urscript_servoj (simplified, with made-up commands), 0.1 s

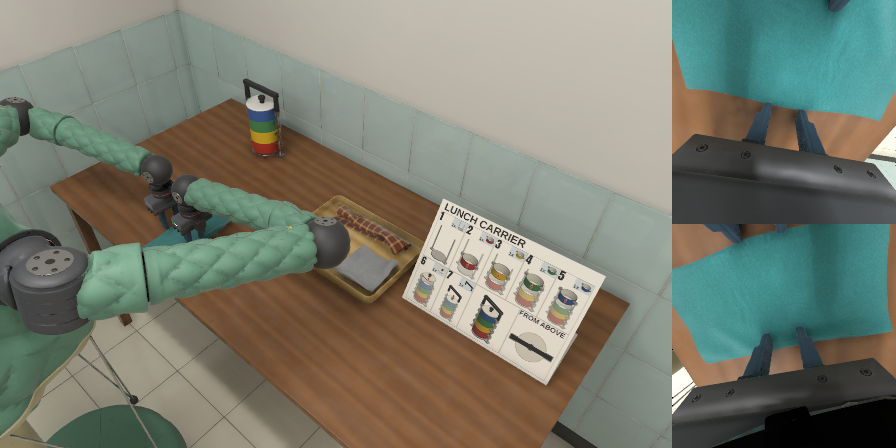R joints 79 35 -100 123 72 -74 7, 571 -8 794, 1 12 -99, 99 -12 0, 34. L joints 75 44 -95 124 71 -84 -18, 586 112 794, 0 2 -100, -99 17 0, 34. Torso joints 639. Base. Camera -161 -1022 1931, 61 41 -68, 55 -83 -1
right: servoj([1.3776, 0.6168, -1.7506, 2.1478, 1.2557, -1.2944, 0.1211])
right: rq_move(176)
left: servoj([1.3110, 0.7684, -1.6657, 2.1655, 1.2463, -1.4676, -0.3117])
left: rq_move(176)
set_torso([0.639])
set_base([0.000, 0.000, 0.0000])

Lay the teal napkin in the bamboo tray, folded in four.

right: servoj([1.3747, 0.6170, -1.7531, 2.1453, 1.2541, -1.2933, 0.1210])
left: servoj([1.3097, 0.7681, -1.6665, 2.1645, 1.2444, -1.4664, -0.3122])
set_base([0.000, 0.000, -0.0005])
